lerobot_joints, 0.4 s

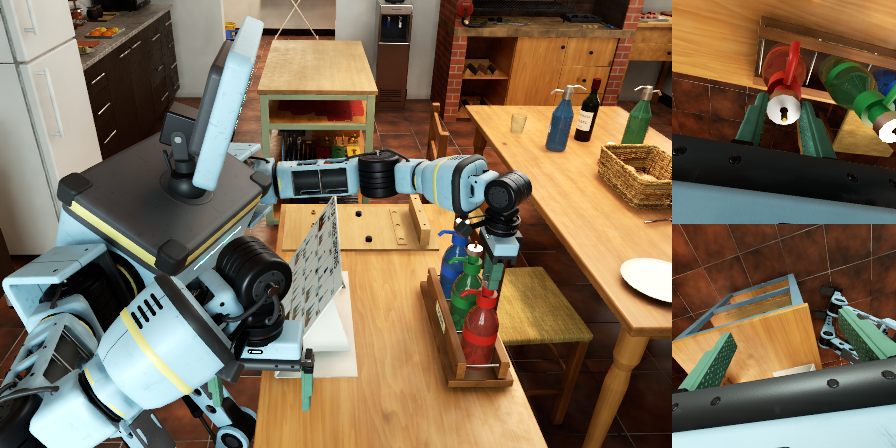R joints 133 58 -75 111 110 -114 -52, 421 -299 359, 0 -1 -100, -94 -34 0, 110. L joints 123 22 -84 45 89 -101 -133, 666 254 262, 0 0 -100, -39 92 0, 33. Torso joints 415. Base. Camera 699 -749 941, -31 80 -50, 93 37 2
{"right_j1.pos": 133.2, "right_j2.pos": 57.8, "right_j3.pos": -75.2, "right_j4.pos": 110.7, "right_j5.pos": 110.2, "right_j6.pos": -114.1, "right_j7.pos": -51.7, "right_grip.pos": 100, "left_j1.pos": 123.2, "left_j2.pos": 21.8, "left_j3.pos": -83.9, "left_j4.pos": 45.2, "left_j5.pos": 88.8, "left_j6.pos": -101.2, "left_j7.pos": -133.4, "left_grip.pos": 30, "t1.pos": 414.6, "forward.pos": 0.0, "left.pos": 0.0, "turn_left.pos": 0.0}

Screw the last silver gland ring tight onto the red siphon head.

{"right_j1.pos": 132.9, "right_j2.pos": 57.8, "right_j3.pos": -75.3, "right_j4.pos": 110.8, "right_j5.pos": 110.1, "right_j6.pos": -113.8, "right_j7.pos": -51.8, "right_grip.pos": 100, "left_j1.pos": 122.5, "left_j2.pos": 22.4, "left_j3.pos": -82.8, "left_j4.pos": 46.3, "left_j5.pos": 87.9, "left_j6.pos": -100.7, "left_j7.pos": -165.3, "left_grip.pos": 0, "t1.pos": 415.8, "forward.pos": 0.0, "left.pos": 0.1, "turn_left.pos": 0.0}
